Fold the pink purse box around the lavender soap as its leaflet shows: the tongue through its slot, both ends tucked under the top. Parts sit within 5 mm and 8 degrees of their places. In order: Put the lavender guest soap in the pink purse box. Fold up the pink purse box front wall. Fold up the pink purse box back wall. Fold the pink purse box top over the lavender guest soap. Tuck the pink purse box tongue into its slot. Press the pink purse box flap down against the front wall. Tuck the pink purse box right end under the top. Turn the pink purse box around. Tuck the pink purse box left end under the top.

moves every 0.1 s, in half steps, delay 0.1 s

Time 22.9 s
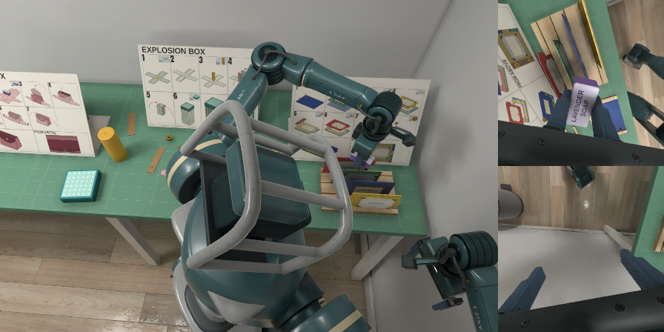C558 R597709302500600500476500597110e601675230 L573708384500600500440500420029e508654422

B464527548
B460530553
B457532558
B454533561
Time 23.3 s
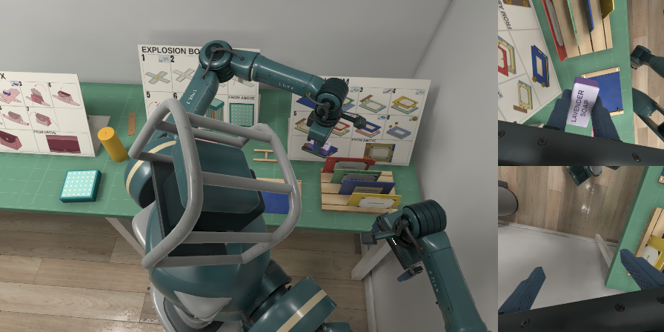C558 R577709318500600500463500593110e592675247 L542708396500600500451500413029e472654424

B453533562
B454533562
B455532560
B458531557
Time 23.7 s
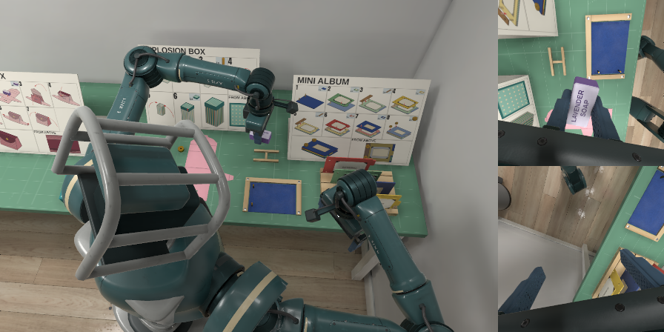C558 R548708334500600500446500584110e576675267 L499708404500600500468500405029e426654419

B462528552
B467525545
B472521538
B479516529
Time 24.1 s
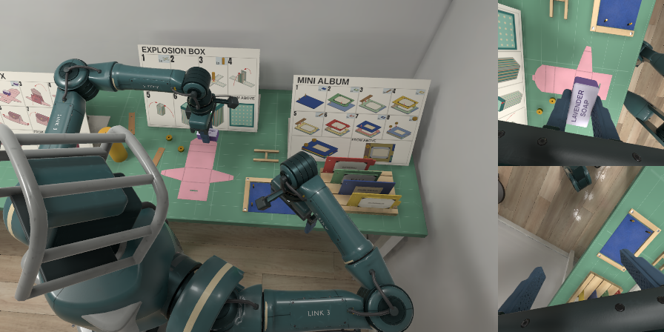C558 R522708344500600500434500575110e560675282 L462708405500600500484500401029e388654408

B486511520
B493505510
hold
hold
